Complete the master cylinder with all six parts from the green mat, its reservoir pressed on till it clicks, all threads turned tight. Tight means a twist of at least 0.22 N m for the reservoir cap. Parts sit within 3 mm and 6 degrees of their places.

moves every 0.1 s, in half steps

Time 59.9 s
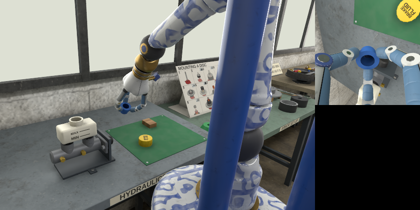C521 R477582448466587535522543413033t500477647i521512646m478514647e548485378

R402452418494460494500
R400456420482464476500
R398460422470466458500
R400468426466470448500
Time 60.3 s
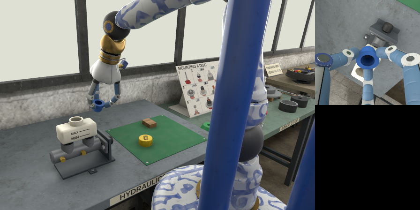C521 R455572428478597514554524419033t500477647i521512646m478514647e540485383

R408478430468476448500e370542574
R430494446478486462500
R456510466490492480500m517487491
R482510484
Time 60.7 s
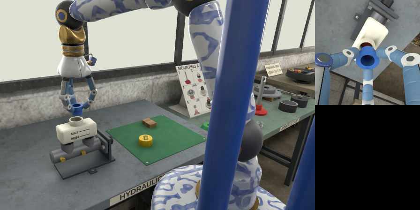C521 R443571418500600501565501424033t500477647i521512646m478514647e520492393

hold
R500502500498500500500
hold
hold
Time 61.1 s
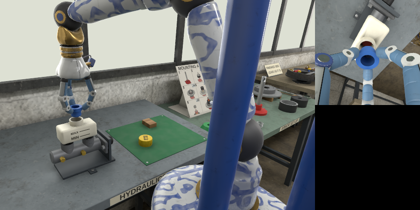C521 R443572418500600500565500424033t500477647i521512646m478514647e519493393

R500502502
R498506502
R498510502
R498512502
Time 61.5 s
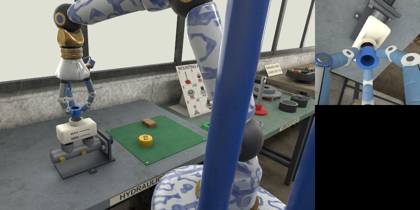C521 R442573418500600500565500424033t500477647i521512646m478514647e518493394

R500510502
R500510502
R500510502
R500510500
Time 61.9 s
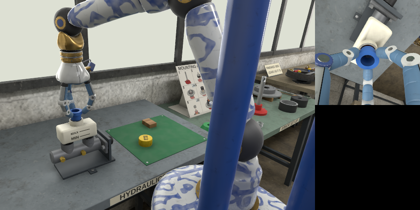C521 R442575418500600500565500424033t500477647i521512646m478514647e518494394

R500510500
R500510500
R500510500
R500510500
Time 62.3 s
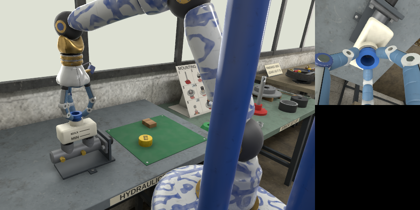C521 R442578418500600500565500424033t500477647i521512646m478514647e517494395

R500510500
R500510500
R502510500
R502508500
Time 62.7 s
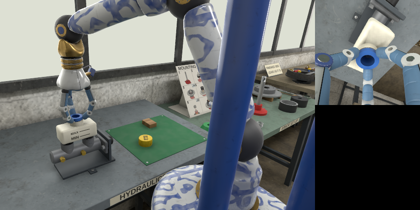C521 R442580418500600500565500424033t500477647i521512646m478514647e517494395

R500504500
hold
Ri484492493m517486492
R500502500
Rt500511496i488494495m513490494
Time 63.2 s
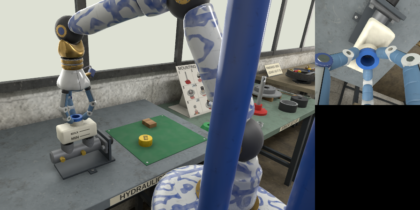C521 R442580418500600500565500424033t500477647i521512646m477514647e517494395

Rt500504499i496498499m505497499
Rt500499500i501500500m500501500
Rt500499500i501500500m499501500
R500502500500502500500t500498500i502500500
Rt500498500i502501500m498501500
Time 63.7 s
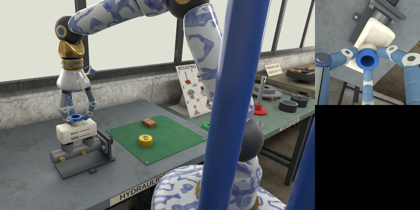C521 R442581418500600500564500423038t500474647i522513646m476515647e517494395

Rt500494500i505503500m496502500
Rt500495499i504502500m497501499
Rt500497499i502501500m499500499
R500496500i501501500m500499499
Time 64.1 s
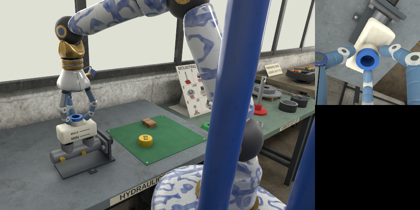C521 R442581418500600500564500423046t500469646i526515647m473516647e517494395

R500478500t500494500i506504500m495502500
R506460504502502502500t500488500i511506500m490505500
R536454520506508514500t500484500i514508500m486508500
R570464536512518526500
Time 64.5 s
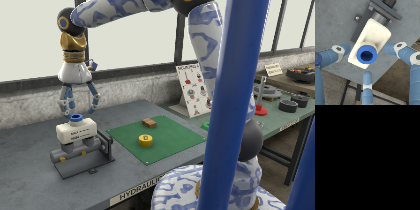C521 R445574420496600502562504422066t500458646i535520647m465520647e522492393

R592496548520526540500
R600530554526530550500
R600552554524534546500
R598558552518536536500
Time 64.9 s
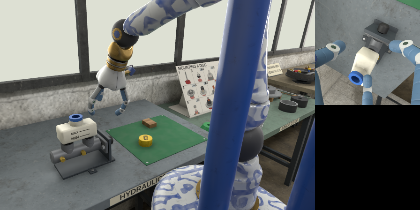C521 R463578431468592521539533414080t500452646i541524647m459524646e545485379

R594566554510538520500
R590568554502538508500
R584572554496536500500
R582574552494534496500
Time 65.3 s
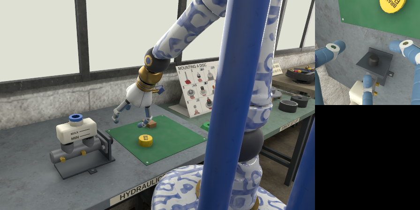C521 R482592443466588533511538408080t500452646i541524647m459524646e548485378

R574572550492528492500
R564566546492522490500
R544554536492514490500
R526538522492508492500
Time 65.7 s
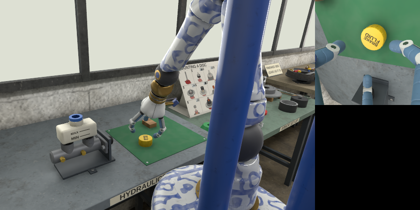C521 R495606452476592532498532405080t500452646i541524647m459524646e541486389

R512520512
hold
hold
hold
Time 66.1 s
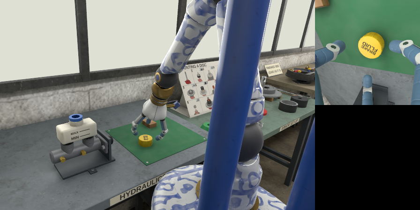C521 R497608453478593531497531405080t500452646i541524647m459524646e540487392

R498512504486500490500t500505500i496498500m504497500
R494526510472500480500
R490536518462500472500t500505500i496498500m504497500
R492538518458500470500t500505500i496498500m504498500
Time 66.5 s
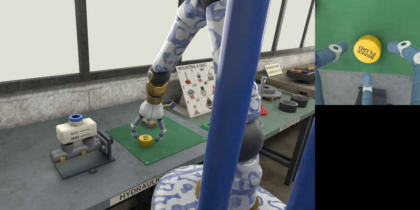C521 R496613455490598515500515401071t500457646i538522647m462522646e533490401

R494534512470500478500t500505500i496497500m504498500
R498530506484500490500t500505500i496497500m504498500
R500516500t500505500i496497500m504498500
R500506500t500505500i495498500m504498500
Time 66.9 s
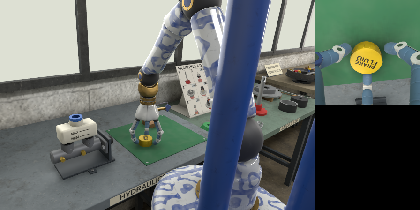C521 R495619456500600500500500400062t500462646i534519647m466520647e527496411

Rt500505500i495498500m504498500
Rt500505500i495498500m504498500
Rt500505500i496497500m504498500
Rt500499500i496497500m500499500
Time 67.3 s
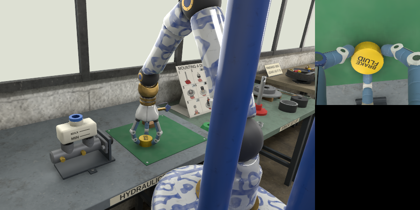C521 R495619456500600500500500400051t500468647i528517647m470518647e527496411

Rt500499500i496497500
Rt500506498i494497498m507496498
R500496500t500517495i484491493m519490493
R498476498t500525490i475486486m529484486
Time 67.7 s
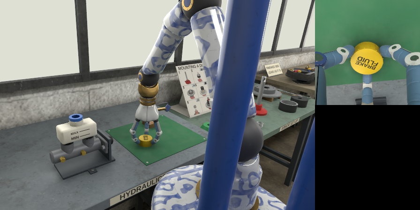C521 R495619456500600500500500400047t500469646i526515646m471517646e527496411

R492452494504496502500t500525489i472484484m530482484e510480464
R472426478514488510500t500524490i473484485
R450412460526480520500
R436410448540474532500
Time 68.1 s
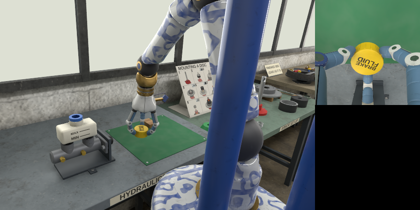C521 R489605452492599510508510401046t500470646i525515646m471517646e533489398

R432416444546470538500
R426418440538466534500
R422420440526462522500
R416424442510462508500
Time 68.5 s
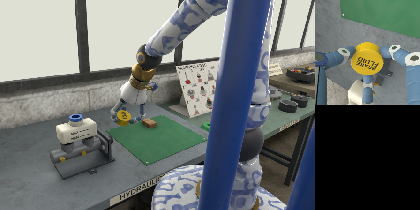C521 R474588440466589530525539412046t500470646i525515646m471517646e546485379

R412426442498462494500
R408430442484464472500
R406436444472468454500
R408446446470474446500
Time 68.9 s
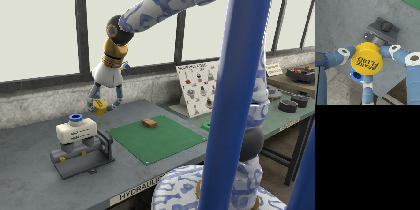C521 R456573428475596514552526419046t500470646i525515646m471517646e539486383

R414460448474478450500
R438488460484486468500
R462510476492494484500
R484512488496498494500m529481485
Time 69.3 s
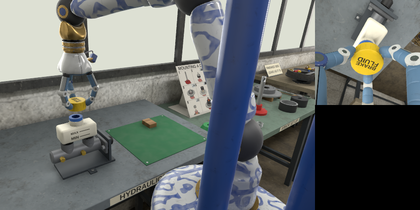C521 R443569419499600501564501423046t500470646i525515646m471517646e520492393

hold
hold
hold
hold
hold
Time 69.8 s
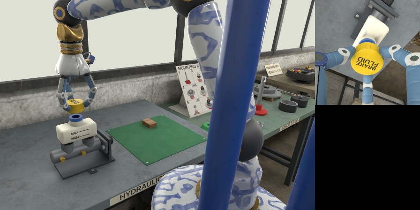C521 R442570418500600500565500424046t500470646i525515646m471517646e519493394

R500504502
R500508502
R502512502
R502512502
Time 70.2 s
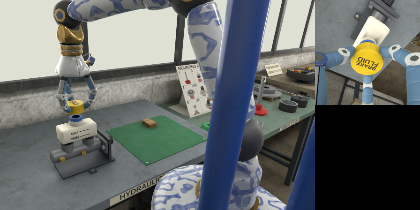C521 R443571418500600500565500424046t500470646i525515646m471517646e519493394

R500510502
R500510502
R500512500
R500512500
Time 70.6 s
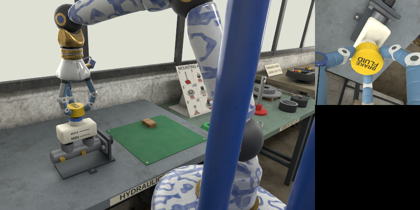C521 R443574419500600500565500424046t500470646i525515646m471517646e518493395

R500510500
R500510502
R502510502
R502512500i474483486m529480485
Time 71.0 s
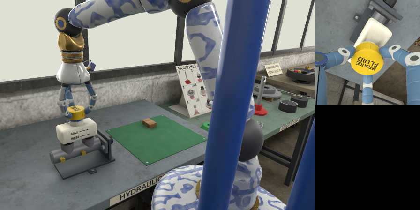C521 R442576419500600500565500424046t500470646i525515646m471517646e518494395

R500510500
R500510500
R500510500
R500512500
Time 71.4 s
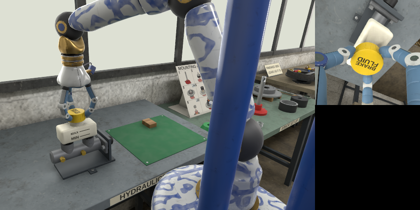C521 R443578419500600500565500424046t500470646i525515646m471517646e517494395

R500514500
R500510502
R500500500
R500500502
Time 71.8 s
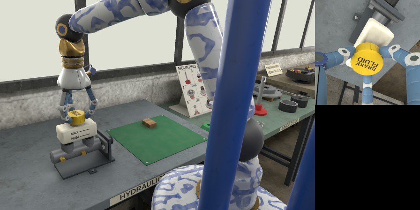C521 R443579418500600500565500424046t500470646i525515646m471517646e517494395

R500500502
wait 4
R500504502
R500506502500506500500
R500506502500526500500
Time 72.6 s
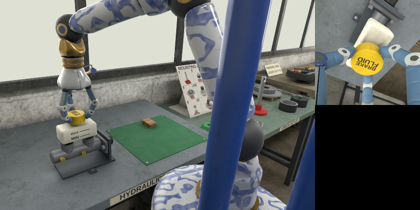C521 R443579418500600500562500421046t500470646i525515646m471517646e517494395

R502506502500550500500
R502504502500580500500
R502502500500602498500t499524490i475483487m529480485
R502502500500614498500
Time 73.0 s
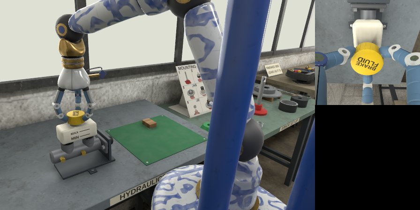C521 R443579418500600500507500400046t500470646i525515646m471517646e517494394

R502502500502616498500
R502502500502616498500
R502502500502614496500
R500500500502614496500
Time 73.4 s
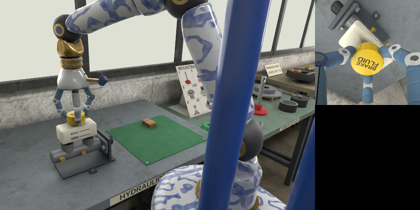C521 R443580418502600501440502420046t500471646i525515646m471518646e515494391

R500500500502616496500
R500500500502616494500
R500498500500616494500
R500498500500616494500
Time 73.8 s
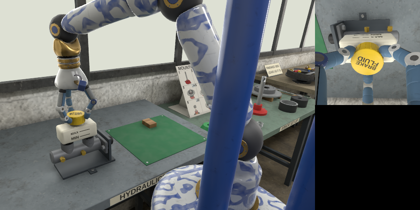C521 R442580417505600498400505500046t500470646i526514646m472517646e512495389

R500498500498616494500t499524489i474485486m528479484
R500498502496614492500
R500498502496616492500
R500498502496616494500i474486487m526479486
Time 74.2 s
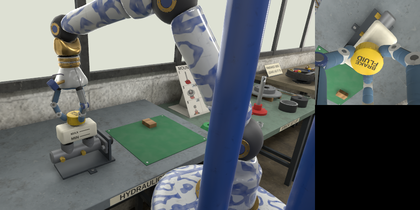C521 R442580418506600492432510573046t500469646i526514646m472517645e509497389

R502496500496616494500
R502496500496614494500
R502498500496614494500
R502498500496614494500
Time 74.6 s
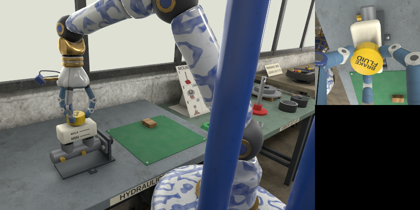C521 R442580418501599489508511599046t500469647i525514646m472516645e509496387

R502496500496614494500
R500498500496612494500
R500498500496614494500
R500498500496614494500t499525489i476487489
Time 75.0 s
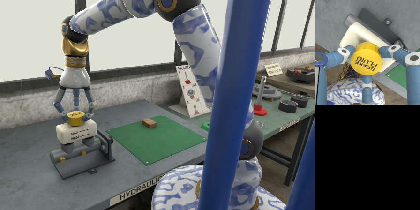C521 R442580419497599489571510570046t500469646i524514645m471516646e510495384

R500500500496614494500
R500500500496614494500
R500500500496614494500t499525488i478485489m529481485
R500500500496614492500
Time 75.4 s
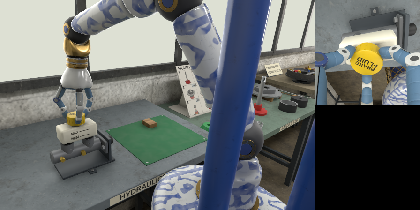C521 R442580419494600492600506495046t500470646i524515645m470516646e510495380

R498500500496606492500
R498502500496578496500t499524489m530480483
R500502500498542498500
hold
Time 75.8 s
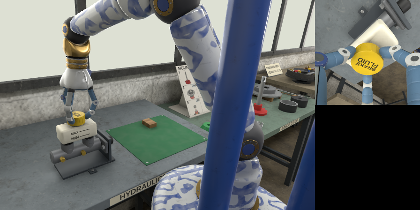C521 R442580419495600494581501442046t500471646i524516645m470517647e508496376

R498500500t499523490i478484489m529480484
Rt499523490m530479483
hold
Rt499518493i483488493m523484489e492504490
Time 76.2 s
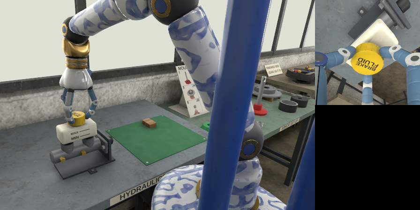C521 R442580419495600494581501441046t500471646i524516645m470517647e507496375

Rt500506498i494496498m508494497
Rt500499500i500500501m499500500
Rt500499500i501500500m499500500
R498502500500496502500t500498500i501500500m499500500
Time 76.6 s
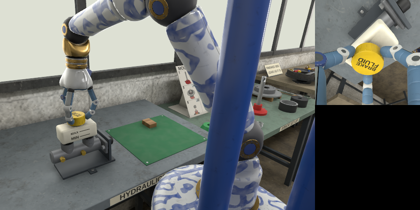C521 R442580419495600494581501442050t500469646i526517646m468519647e506497373

R498502500500484502500t500498500i501500500m499500500
R500500500502464502500t500494500i505502500m496502500
R498500502504430504500t500492500i509504500m494503499
R498498500506400506500t500493501i509503501m496502500
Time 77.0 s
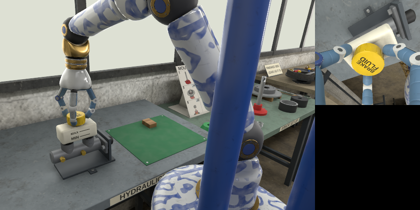C521 R442581419494600494597504474062t500462646i533520646m464521647e507496375

R498498500506386506500i505502501m499500500
R498498498506382506500
R500500498506382508500t500499500
R500500498506382508500
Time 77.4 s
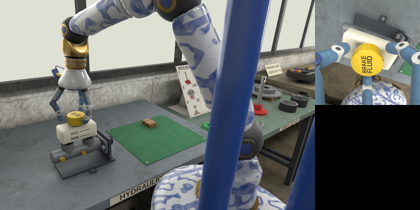C521 R441581419494600494583508555066t500459647i536521647m464520647e510495379

R500500498506382508500
R498498498506384506500
R502498498508384506500
R502500498508382508500e508498508
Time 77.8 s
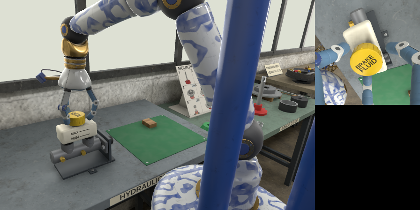C521 R442580418495600494513507599067t500459647i536521647m464520647e512494383

R502500498506382508500
R500500498506382506500
R502498498506382506500
R502500498506382506500
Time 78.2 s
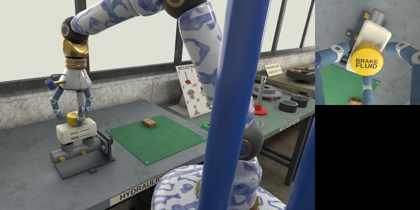C521 R442580418495600493434501575067t500459647i536521647m464520647e514494385

R504500500508382508500
R502500500506382508500
R504500500506382506500
R502500502506386506500
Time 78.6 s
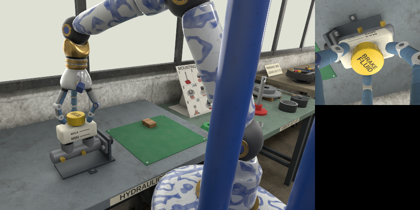C521 R442581418494600493400494500067t500459647i536521647m464520647e516493388

R502500502506402506500
R502500500506422504500
R502500500504454502500
hold
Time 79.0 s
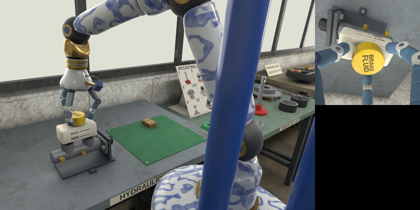C521 R443581418495600494411492455067t500459647i536521647m464520647e517493390

hold
hold
R498498500t500505500i495497500m505498500
R496494498
R498494498t500505500i495497500m505498500
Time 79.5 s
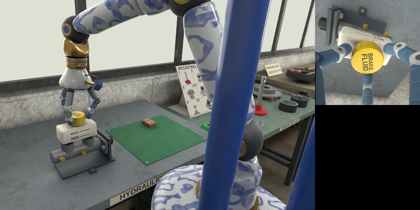C521 R442580418495600494411492455058t500463647i532519647m468519647e517493390

R498496498500502500500t500505500i495497500m505497500
R500498500t500505500i495497500m505497500
Rt500505500i495497500m505497500
R500500500t500500499i495497500m500499500
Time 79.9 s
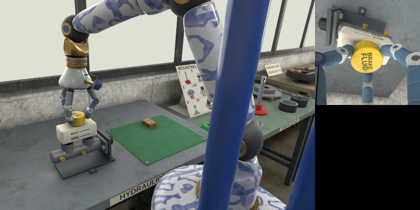C521 R442580418495600494410492456050t500467647i528516647m471517647e517493390

R500504500500502500500t500505499i494496498m506496498
R500506500498514500500t500515495i482490492m518489492
R500504500496536498500t500524491i473484485m528484486
R500504500496566496500t500525490i470483484m530482484
